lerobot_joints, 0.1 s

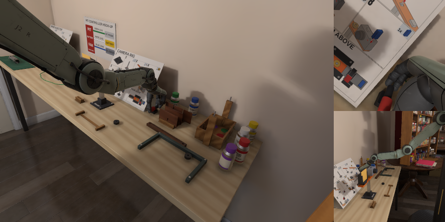R joints -53 40 43 -4 -46 7, 526 599 835, 0 0 -100, 67 74 0, 63, tips 19 14 149, 31 96 150, 8 96 149, -13 49 79. Torso joints 719. Base. Camera 405 -323 1354, 18 85 -50, 98 -15 11
{"j1.pos": -52.7, "j2.pos": 39.8, "j3.pos": 42.8, "j4.pos": -4.2, "j5.pos": -45.8, "j6.pos": 6.8, "grip.pos": 54, "thumb_x.pos": 19.4, "thumb_y.pos": 14.5, "thumb_z.pos": 148.6, "index_x.pos": 30.8, "index_y.pos": 96.1, "index_z.pos": 149.8, "middle_x.pos": 8.4, "middle_y.pos": 96.4, "middle_z.pos": 149.3, "ring_x.pos": -13.3, "ring_y.pos": 48.5, "ring_z.pos": 79.1, "t1.pos": 719.0, "forward.pos": 0.0, "left.pos": 0.0, "turn_left.pos": 0.0}

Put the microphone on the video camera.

{"j1.pos": -52.7, "j2.pos": 39.8, "j3.pos": 42.8, "j4.pos": -4.2, "j5.pos": -45.8, "j6.pos": 6.8, "grip.pos": 40, "thumb_x.pos": 20.4, "thumb_y.pos": 32.5, "thumb_z.pos": 146.6, "index_x.pos": 29.8, "index_y.pos": 87.1, "index_z.pos": 148.8, "middle_x.pos": 8.3, "middle_y.pos": 88.4, "middle_z.pos": 148.2, "ring_x.pos": -13.3, "ring_y.pos": 48.5, "ring_z.pos": 75.5, "t1.pos": 719.0, "forward.pos": 0.1, "left.pos": 0.0, "turn_left.pos": 0.0}
